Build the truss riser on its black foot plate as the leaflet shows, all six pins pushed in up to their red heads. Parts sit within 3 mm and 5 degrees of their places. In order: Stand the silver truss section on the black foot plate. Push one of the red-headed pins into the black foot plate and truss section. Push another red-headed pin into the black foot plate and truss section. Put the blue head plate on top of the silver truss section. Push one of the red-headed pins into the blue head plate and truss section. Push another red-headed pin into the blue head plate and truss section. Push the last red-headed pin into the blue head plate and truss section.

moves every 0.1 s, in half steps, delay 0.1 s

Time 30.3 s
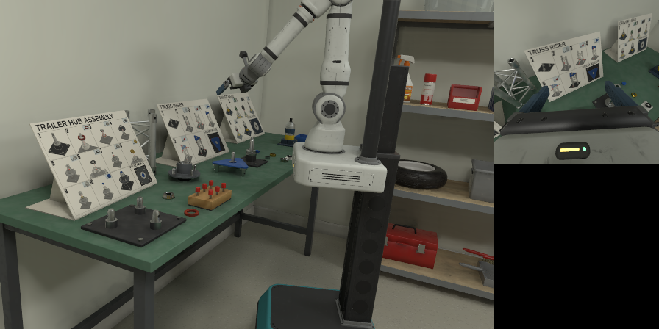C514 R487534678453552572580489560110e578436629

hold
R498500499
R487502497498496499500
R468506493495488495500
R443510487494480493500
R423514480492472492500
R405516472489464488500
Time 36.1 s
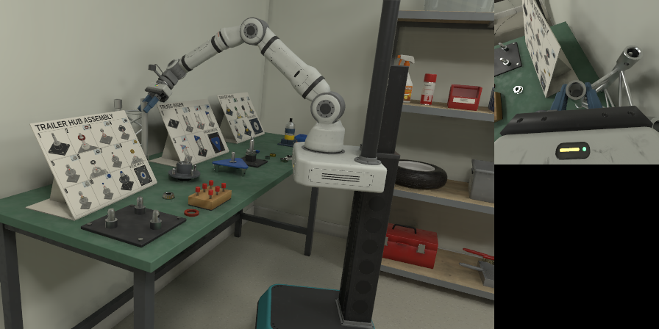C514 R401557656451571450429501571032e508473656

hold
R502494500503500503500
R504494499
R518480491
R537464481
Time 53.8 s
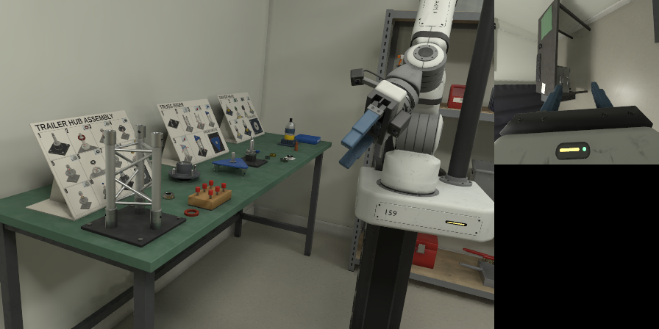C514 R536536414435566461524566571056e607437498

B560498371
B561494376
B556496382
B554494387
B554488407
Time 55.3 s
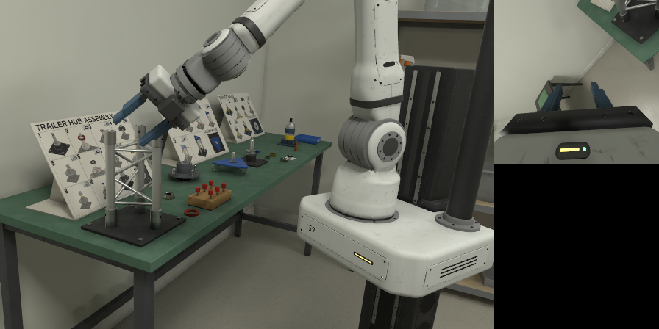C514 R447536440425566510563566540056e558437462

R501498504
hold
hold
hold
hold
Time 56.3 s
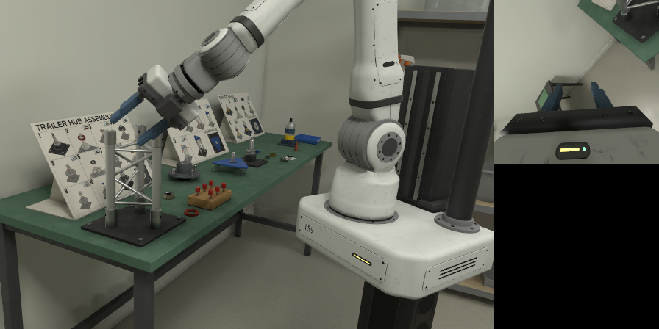C514 R447536439425565510563566541056e557437462

R502516501e500518500
R500534500e502534501
R500548498e500546500
R500554500e493546496
R500552500e493544498
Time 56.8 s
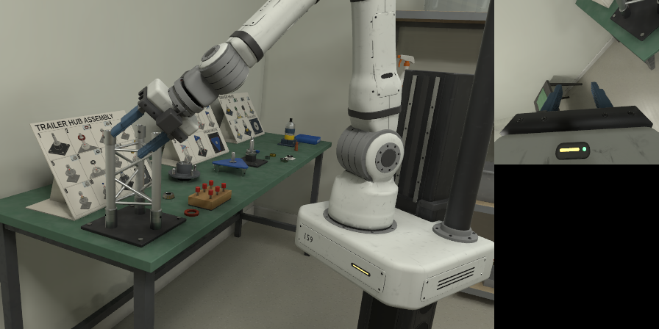C514 R447545439425565509563566540056e556445461

R498546500e498544499
R500542500e500544500
R502542501e502544501
R500544500e502544501
R500544500e500546500
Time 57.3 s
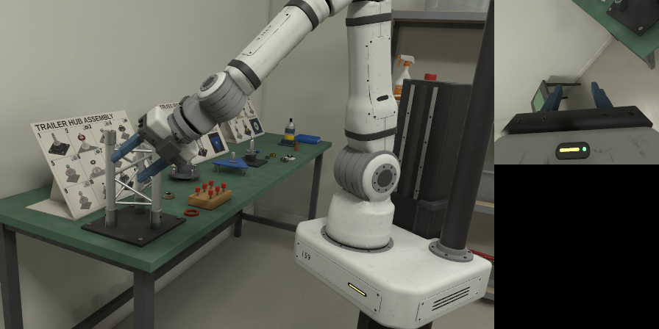C514 R447556439425565510563566541056e556457461

R500544500e500544500
R500536500e505542503
R500522500e509534504
hold
hold
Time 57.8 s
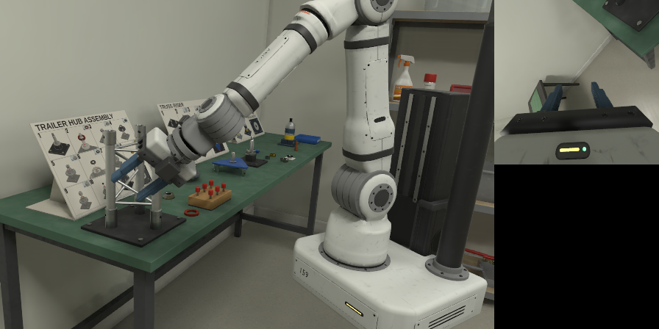C514 R447564439425565510563566540056e557466462

R500500500
hold
hold
R512508526497508495476
R524516556495516489500
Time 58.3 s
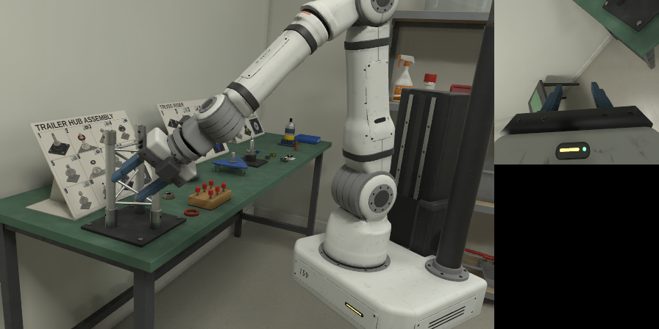C514 R447564439425566510563566540056e557466462

R536520582492524483500
R544524594489528480500
R546524598487532479500
R546522596485532479500
R543518590483532480500
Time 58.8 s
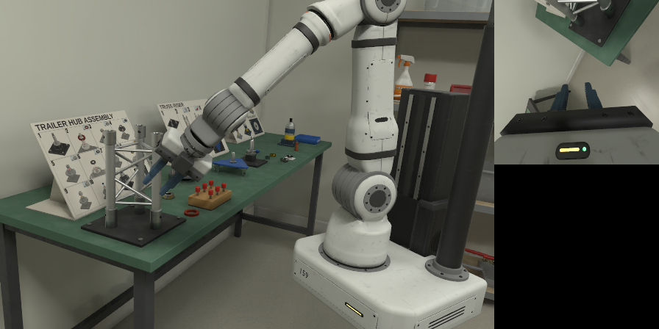C514 R457569461440578519580558518032e562465466

R542516589481530480500
R544512586479530480500
R543510582477530483500
R540508579478530485500
R537506577476530485500
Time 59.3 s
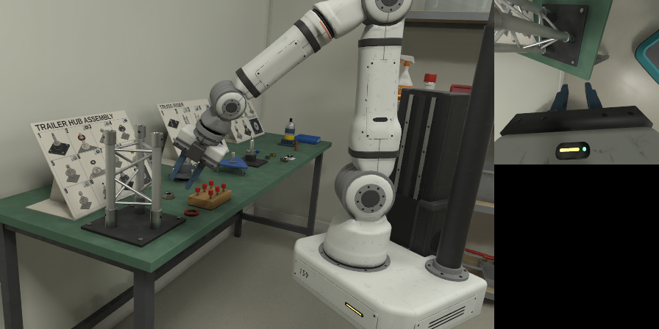C514 R468573483458589516588544486032e567464468

R537502577474528488500
R537500575473528490500
R537500575473528490500
R534500574473530492500
R533498574474530494500
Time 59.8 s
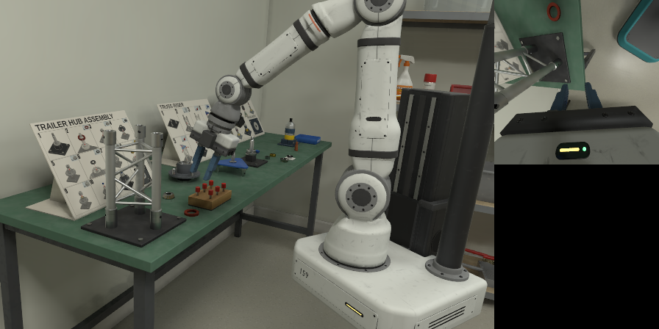C514 R477573502470595503585528455032e566464470

R533498574472530496500
R533496576473528498500
R532496579473528500500
R532496581474530504500
R529496584475530506500
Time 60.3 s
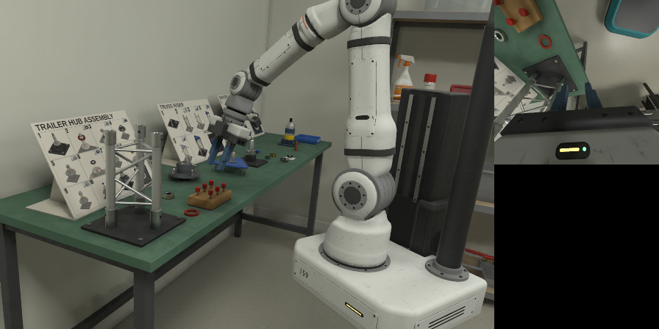C514 R486572523469594486567512427032e561465478

R529496586475530508500
R526496588478532510500
R525500593480532511500
R524504597481532515500
R518510601483532516500
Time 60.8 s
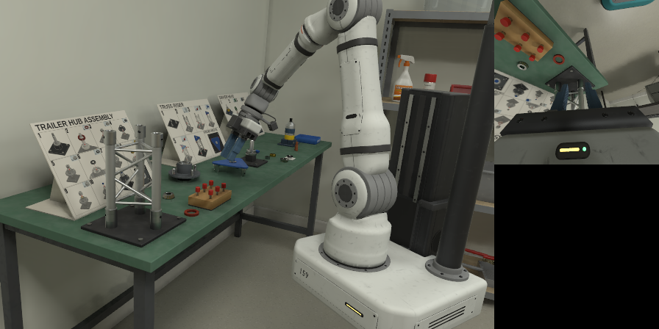C514 R492572546455586478544500410032e558468493

R515518603488534517500
R502536602492534518500
R493554596495536520500
R476574578498536519500
R465584558500536516500
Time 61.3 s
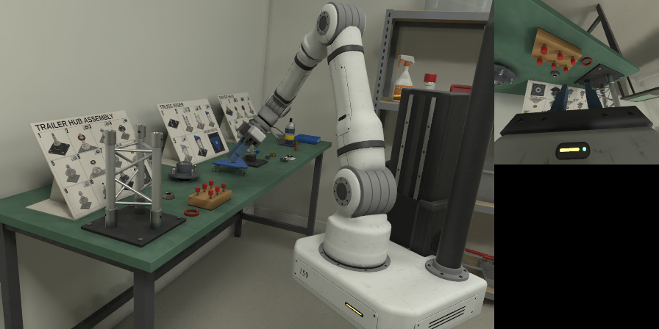C514 R492582571436576488516498401032e555476512

R462580532503530514500
R467564516504524509500
R481536505503514505500
hold
hold
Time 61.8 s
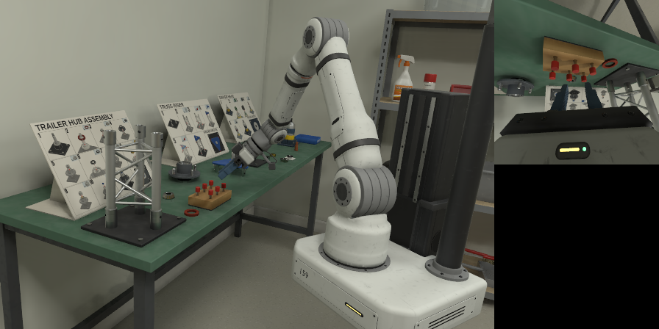C514 R486595576429571501498499400032e550482521

hold
R500500498
hold
R491508498
R475524498
R471536499
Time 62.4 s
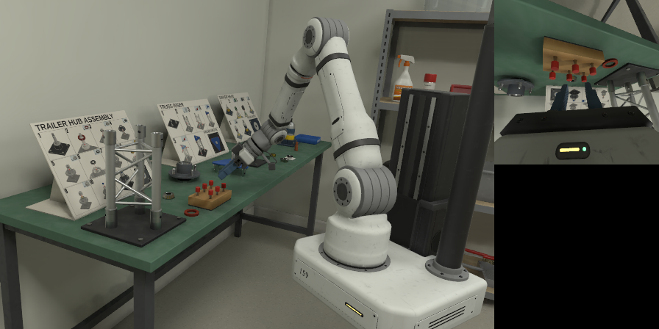C514 R485596575429571501498500400032e548483522

R482540500
R494536501
R498534500
R498524500
R500512500
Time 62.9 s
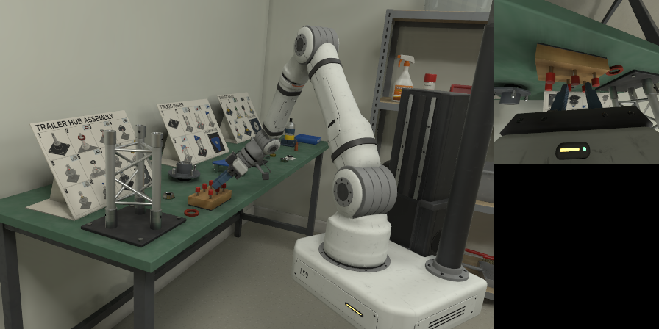C514 R481606575429571501499500400032e545488527

hold
hold
R500500500500500500468
hold
hold
hold
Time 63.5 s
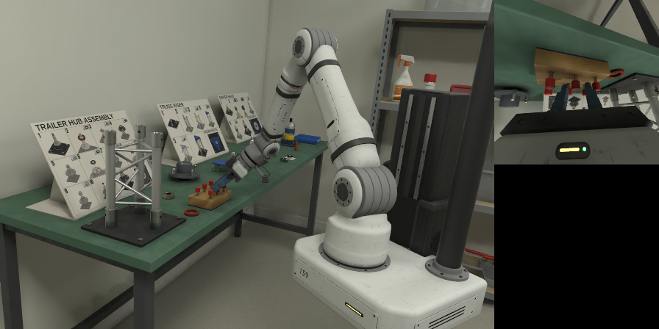C514 R481607575429571501498500400023e545488527

hold
hold
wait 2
R500488500
R500468500
R500452500
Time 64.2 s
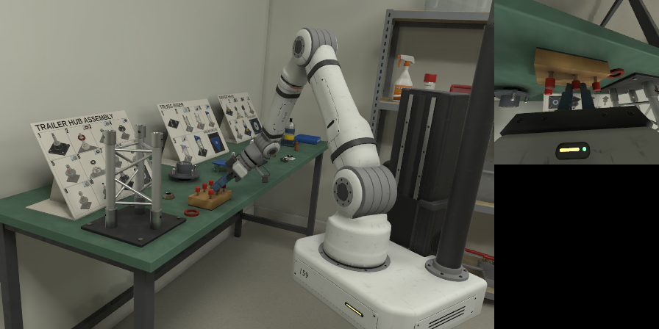C514 R481605575429571501498500400015e545487526

R500446500
R500458500
hold
hold
hold
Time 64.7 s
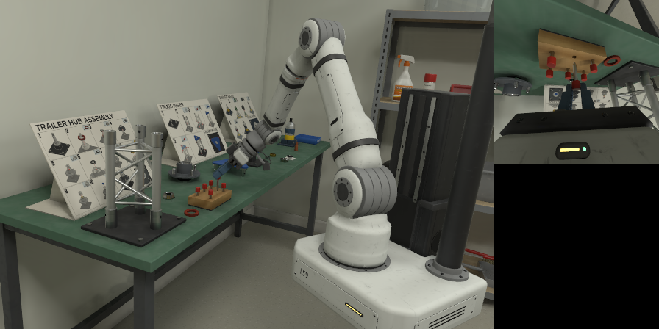C514 R481596575429571501498500400015e547483521

hold
R492476502488504495500
R481456507475508492500
R465448510469510489500
R456460515466512488500
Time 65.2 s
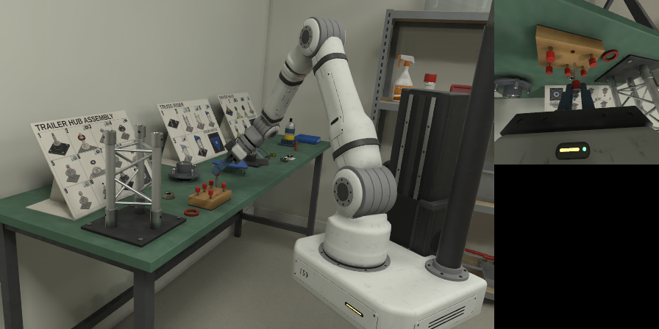C514 R479590576432573496495489401015e547482519

R447470517464512486500
R444480514464512488500
R441490512466512488500
R440496508466514488500
R442504506466514486500
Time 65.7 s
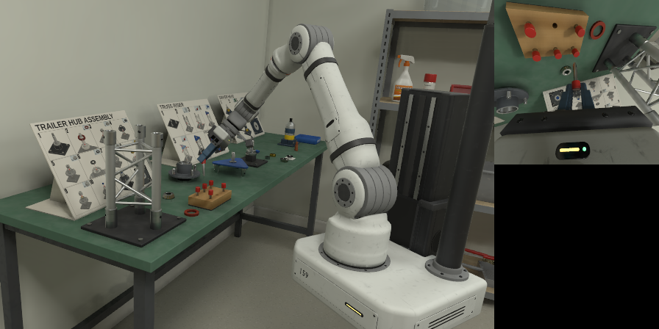C514 R465585580440577479482462410015e538489525

R443508502466514486500
R444512499466514486500
R443516495466516486500
R447522492468516485500
R448524490468514485500
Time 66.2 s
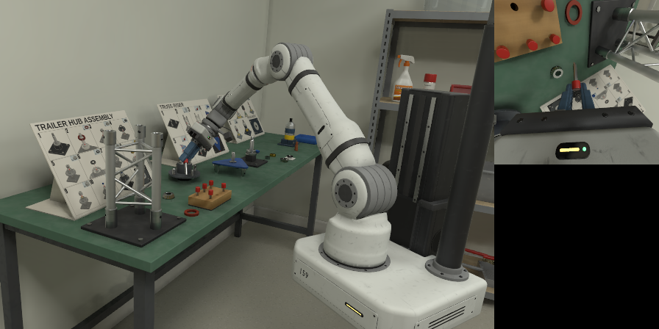C514 R451588580447576463464440428015e527502533

R450526488468514485500
R451528485467514483500
R453530483467512483500
R456532480467512483500
R457536475467512483500
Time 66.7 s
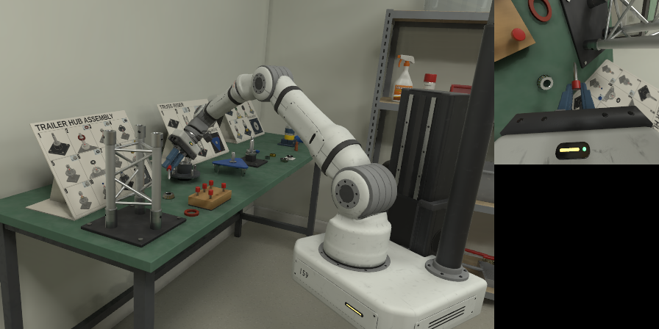C514 R439594577452572450448431450015e519515538

R458538473469512481500
R460540471469512481500
R463540466469512481500
R465540459467510481500
R470540454469510483500
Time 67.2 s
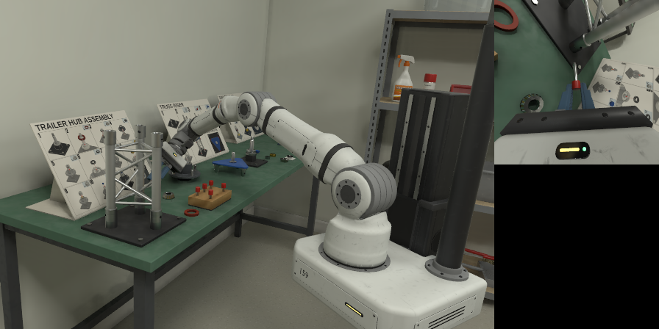C514 R428605569458562434431431478015e508537541

R480534451474508486500
R491520453481506490500
R497508472490504494500
R499502488
hold
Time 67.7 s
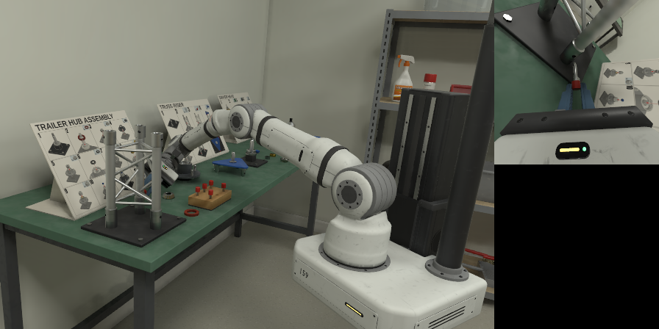C514 R424611559460554426424436494015e505541540

hold
R502500491498498500500
R502500483
R504500481
R502498483
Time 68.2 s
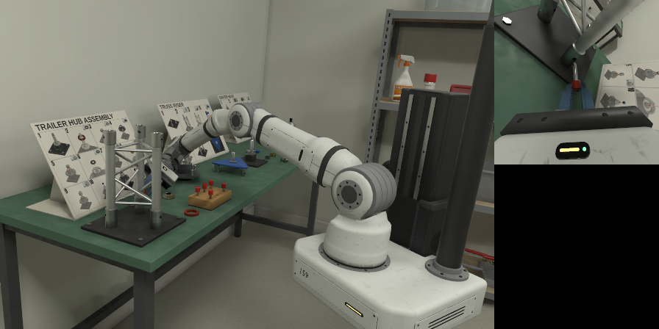C514 R425611557461554425424436494015e505540539

R502500483
R502500483
R502500489
hold
hold
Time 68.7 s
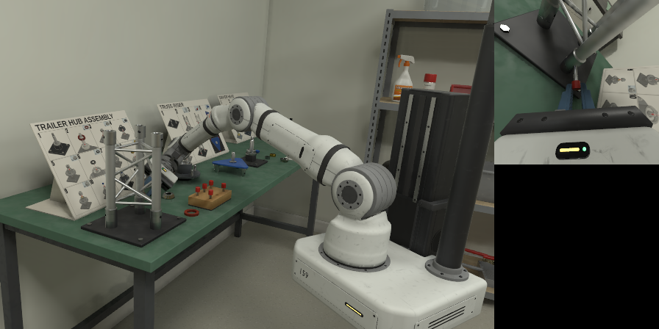C514 R425611553461554425424436494015e505535537

hold
R501498485
R502498473
R504498464
R504498466
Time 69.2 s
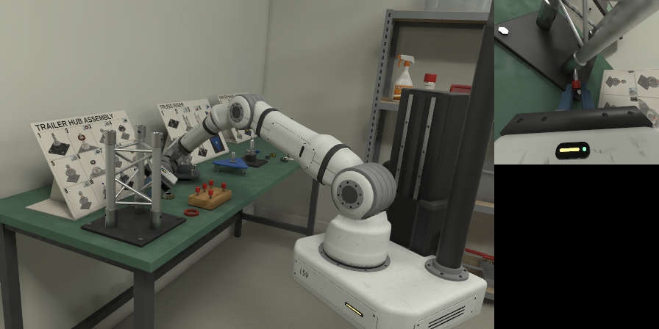C514 R425611549461554425424436494015e505531535

R502500473
R502500481
hold
R501500496500500500514
R501500496500500500511
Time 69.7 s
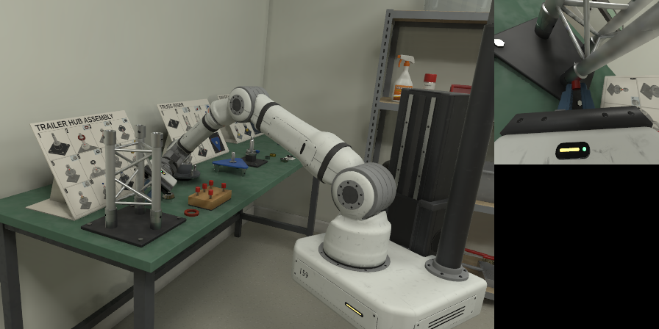C514 R426611545460554426424436494015e505528534

hold
hold
R502500501500498498507
R505494519
R508488539504500501500
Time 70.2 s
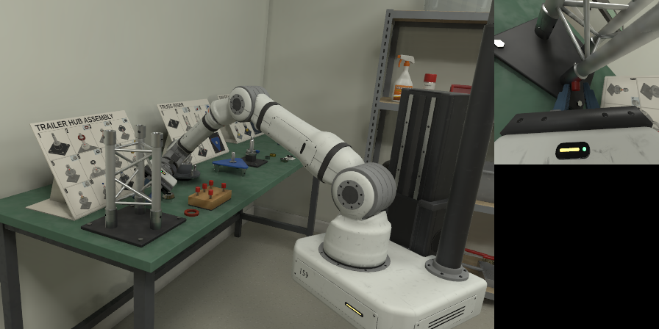C514 R426611544461554425424436494026e505528534

R510484551516502506500
R511484547528500512500
R511482538534500512500
R514480534536502514500
R519478528536502514500
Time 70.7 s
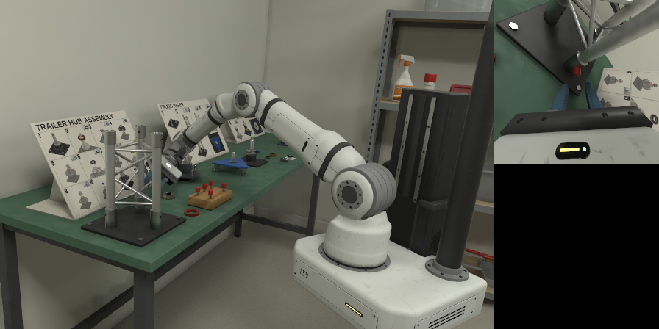C514 R428607555457562435428433483032e509524535

R522476523536502514500
R522476521536500514500
R523476517537500516500
R526476514537500516500
R528476512535498516500
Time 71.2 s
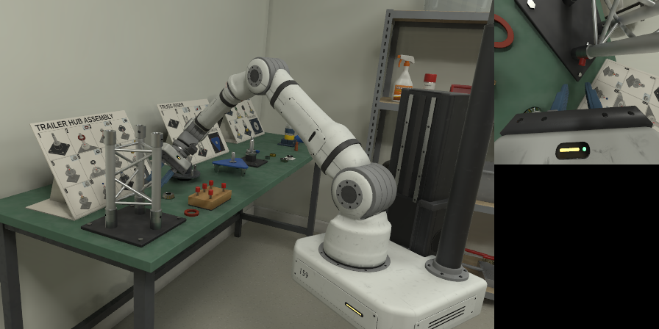C514 R434601561446574460438433460032e518503527

R527476510535498516500
R529478509534498514500
R531478509534496514500
R533478508534496514500
R533480508534494514500
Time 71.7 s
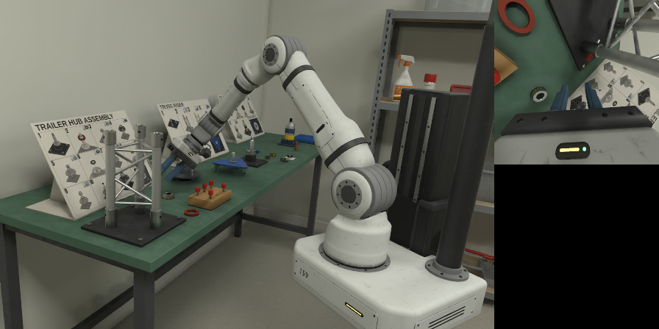C514 R441596563437575479447439441032e525493521

R534482506536492514500
R538484505536492514500
R541484507536492512500
R543486506535490510500
R545490508535490510500
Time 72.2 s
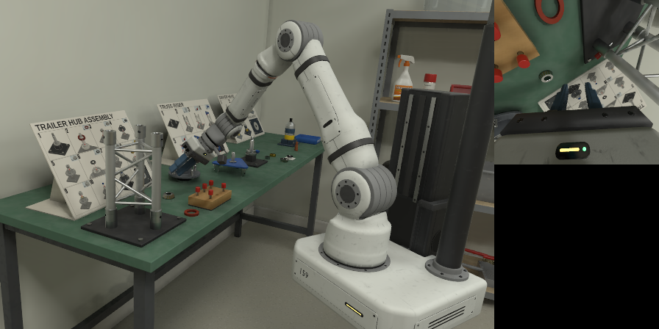C514 R451591565428569499459457420032e535483514

R547494509537490509500
R549496509537488508500
R550502511536488506500
R548512513536488504500
R539526515536490504500
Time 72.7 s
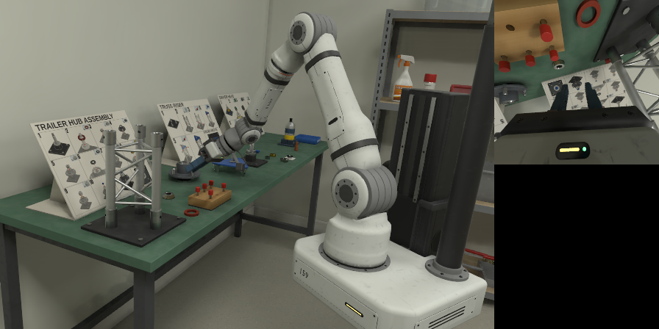C514 R462590567423563512469479407032e541480513

R527534516533492502500
R513526511521494501500
hold
R500500500502500500500
hold
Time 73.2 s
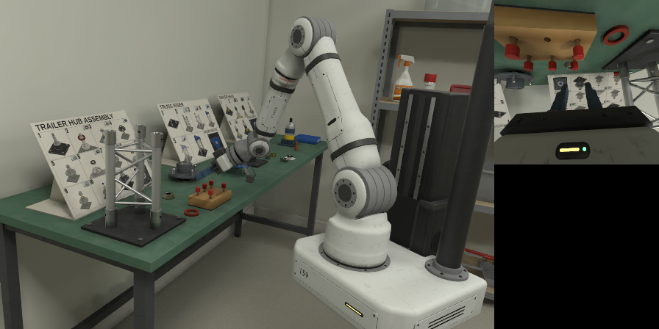C514 R469595570421558520475499403032e541482517

hold
R490518502
R481534507
R483542506
R493534504
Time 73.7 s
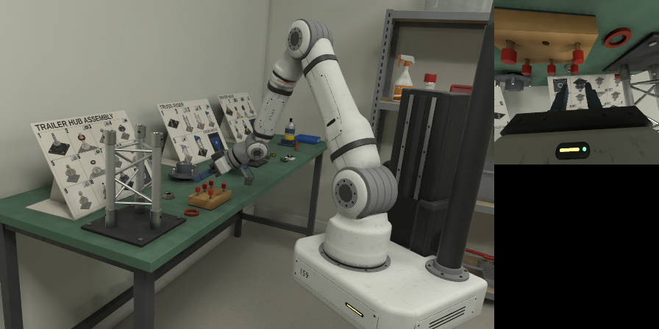C514 R467599571421558520475500403032e539485519

R500530500
R500528500
R500518500
hold
hold
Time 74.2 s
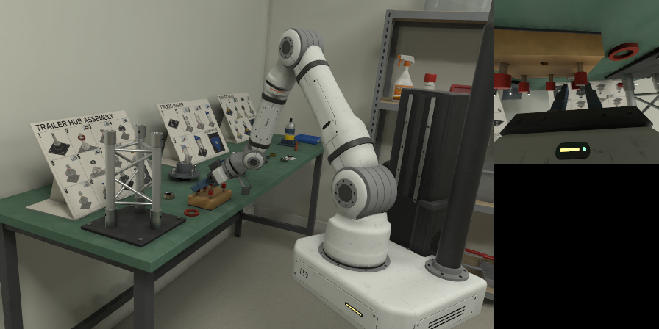C514 R466606571421558520475500403032e535489524

R500500500500500500468
hold
hold
hold
hold
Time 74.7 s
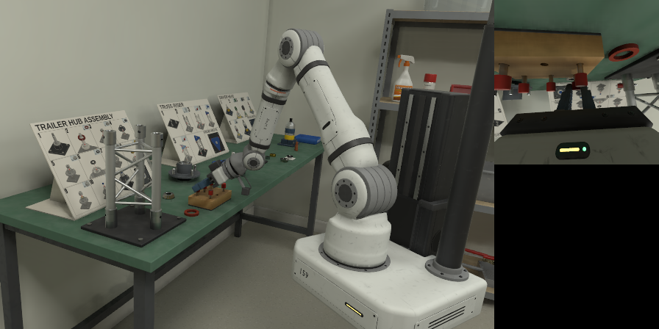C514 R466606571421558520475500403015e535489524

hold
R500496500
R500478500
R500460500
R500448498
R500450498
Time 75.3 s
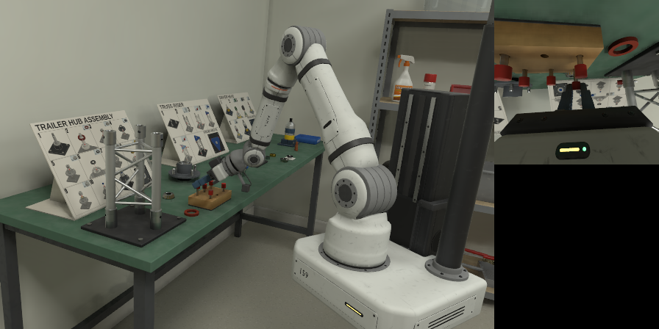C514 R466602571421558520475500403015e537487521

R500468500
hold
hold
hold
R486474495504494501500
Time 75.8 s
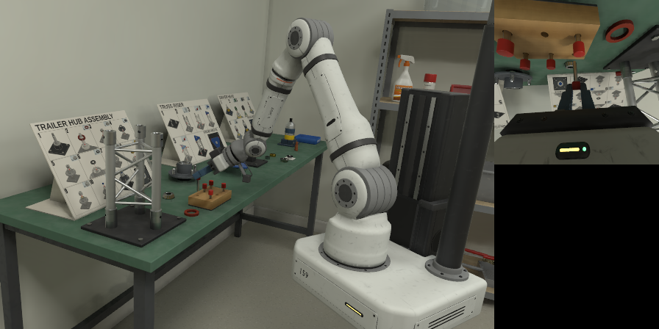C514 R466596571421558520475500403015e540483517

R469446493507488502500
R450420489509484502500
R437410487509482502500
R426408483509480502500
R421410480510480500500
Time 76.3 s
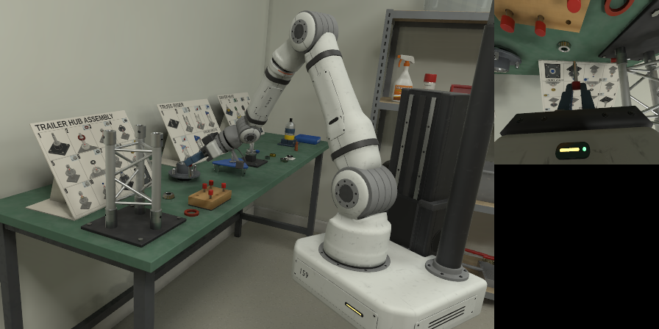C514 R457582569419556515485505401015e541479511

R419414481509482496500
R417416479509482494500
R414422476508482490500
R412428470507484488500
R411438462508484484500
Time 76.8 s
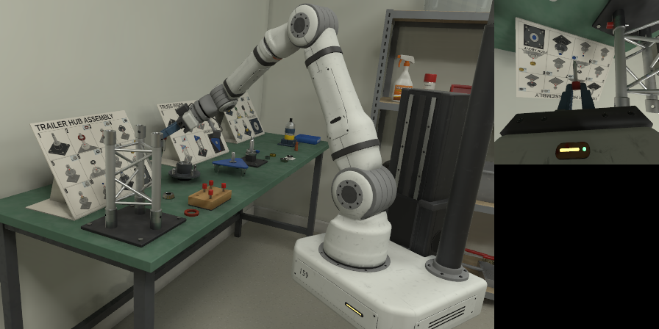C514 R436560564419559506502513401015e538477503

R411448454509484479500
R410464444510486475500
R412476435511488470500
R418492427512490466500
R424504426514492466500
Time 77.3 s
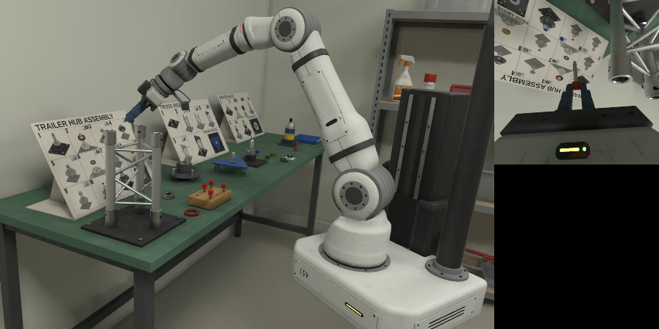C514 R411548550434575502520520404015e523482499

R434516423518496465500
R444522421520498464500
R452530421523500466500
R457536426525504467500
R465544430527506469500
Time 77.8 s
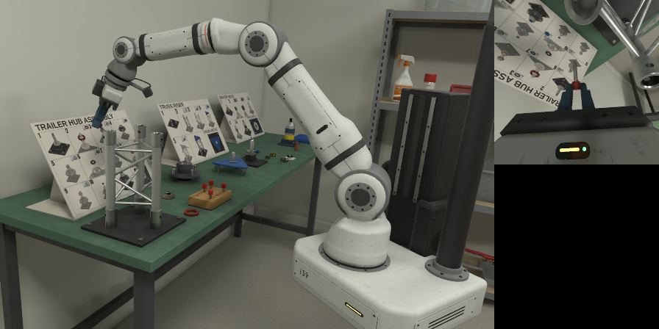C514 R396554530460591515530528409015e505493490

R471552433528508471500
R477560438529508474500
R482566443531508476500
R487572448534510477500
R492578450534510479500
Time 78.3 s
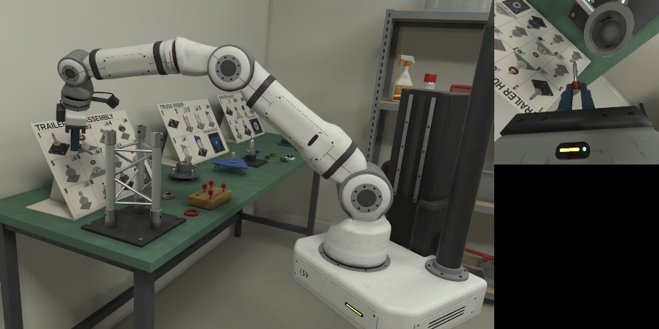C514 R389568514484590540532543416015e489508477

R497586453535510481500
R502592458537510483500
R509598463537510483500
R515602468537508485500
R523602476536508487500
